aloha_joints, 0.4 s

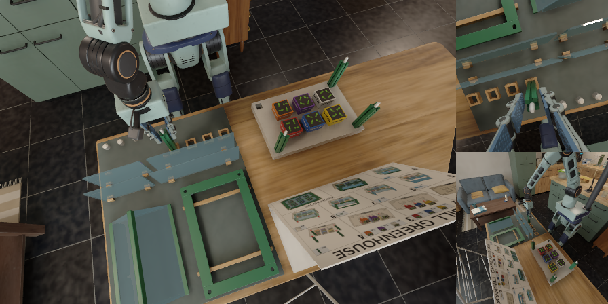R joints -7 30 -31 120 25 37 -41, 422 -135 126, 0 0 -100, 0 -100 0, 32. Torso joints 415. Base. Camera 749 -22 673, -37 7 -93, 30 95 -4
[-0.119, 0.518, -0.533, 2.089, 0.436, 0.641, -0.710, 0.23, 0.415, 0.000, 0.000, 0.000]

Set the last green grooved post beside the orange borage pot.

[-0.118, 0.519, -0.533, 2.087, 0.436, 0.642, -0.702, 0.09, 0.415, 0.000, 0.000, 0.000]
